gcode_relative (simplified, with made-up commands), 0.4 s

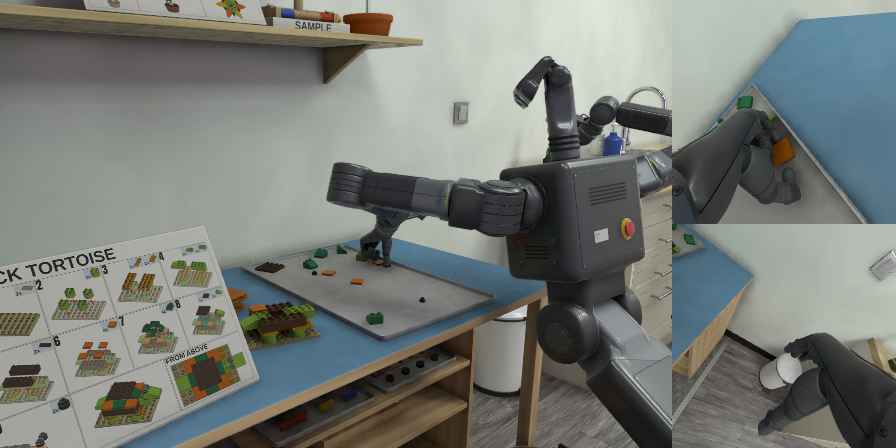R 321 -389 1002, 0 0 -100, 100 0 0, 96, tips 15 -12 123, 21 106 124, 4 106 125, -13 107 122, -28 104 102. L 588 94 740, 0 0 -100, -98 20 0, 25, tips 17 -19 107, 16 -75 107, 6 -43 74, -10 -40 66, -22 -39 60. Base. Camera -657 1149 1254, 79 -57 -23, -58 -81 0

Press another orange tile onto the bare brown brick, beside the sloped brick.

T2 G91 G1 X0.1 Y1.4 Z0.1 A0.0 B0.0 C0.0 S24.9
